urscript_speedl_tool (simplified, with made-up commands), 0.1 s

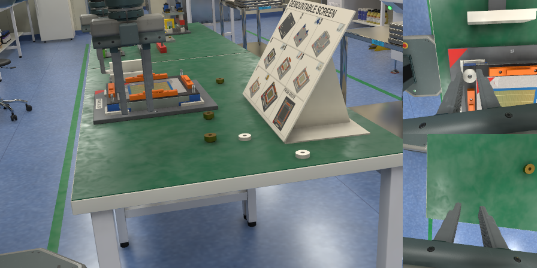R -141 255 915, 0 100 0, 98 0 18, 37. L -303 297 1510, 0 100 0, 96 0 29, 27. Base. Camera 385, -2 33 94, 100 7 0

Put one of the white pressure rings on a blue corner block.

right: speedl(in_tool([0.000, 0.000, 0.000, 0.00, 0.00, 0.00]), a=5)
right: rq_move(182)
left: speedl(in_tool([0.002, 0.009, 0.027, 0.00, 0.00, 0.00]), a=5)
left: rq_move(255)
set_base([0.000, 0.000, 0.00])
